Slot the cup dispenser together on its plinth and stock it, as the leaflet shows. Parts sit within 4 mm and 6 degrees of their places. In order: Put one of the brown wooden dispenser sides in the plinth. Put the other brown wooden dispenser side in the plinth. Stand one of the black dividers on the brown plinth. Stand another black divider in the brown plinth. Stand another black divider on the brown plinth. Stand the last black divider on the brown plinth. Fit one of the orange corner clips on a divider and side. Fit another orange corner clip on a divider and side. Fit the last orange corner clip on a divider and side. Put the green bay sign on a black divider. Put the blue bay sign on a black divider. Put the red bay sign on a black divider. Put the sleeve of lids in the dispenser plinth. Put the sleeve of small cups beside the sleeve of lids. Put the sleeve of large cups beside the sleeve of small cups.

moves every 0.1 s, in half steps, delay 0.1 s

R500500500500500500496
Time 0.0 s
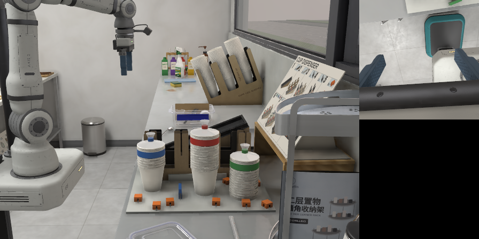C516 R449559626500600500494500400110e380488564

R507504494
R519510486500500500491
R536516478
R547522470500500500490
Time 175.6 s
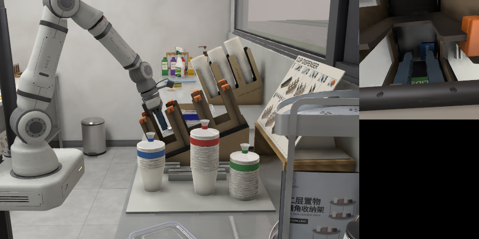C516 R485613616536593500499500400020e406494580

R514536499
R514540499
R510542498499500506500
R506542499501500512500
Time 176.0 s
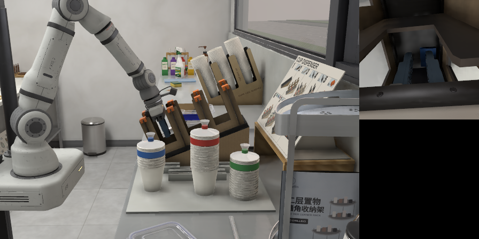C516 R487620616536593500499500400020e412497583

R502542498499500516500
R500540498499498516500
R500530500501498512500
R502520500501500506500
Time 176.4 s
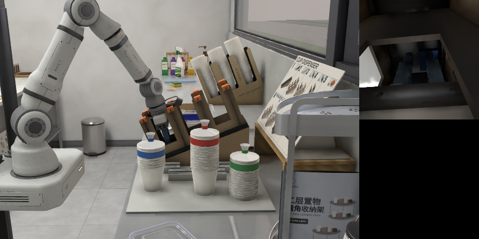C516 R488629616526596500500500400020e420501586

R502514498
R502510500
R502506500
hold
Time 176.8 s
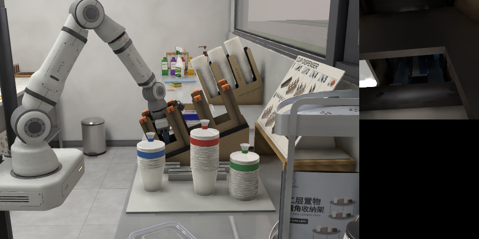C516 R488632616524597500499500400020e423503587

hold
hold
hold
R505504503500500498500
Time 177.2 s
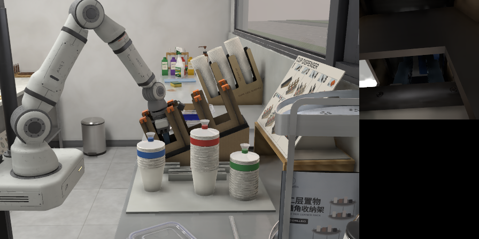C516 R488632616524597500499500400020e423503587

R509502504499500494500
R512502508500500492500
R514500509502500489500
R516500509501500487500
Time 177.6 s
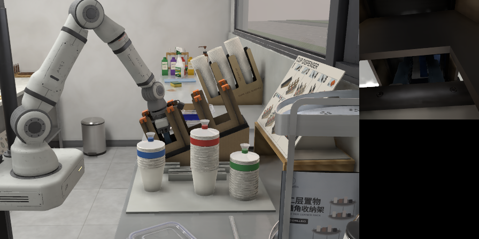C516 R490632616528596499499499400021e423503588

R517498511501500487500
R515498511501498487500
R512498510
R505496505501500496500
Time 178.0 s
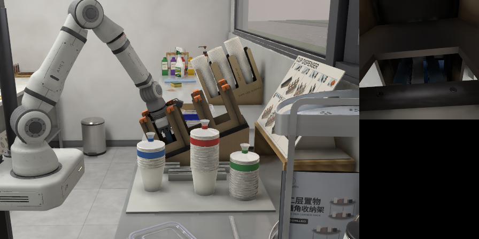C516 R492631618535594499499500400021e422503589

R500490500502500498511
R491480496
R486472493500500498525
R484470493
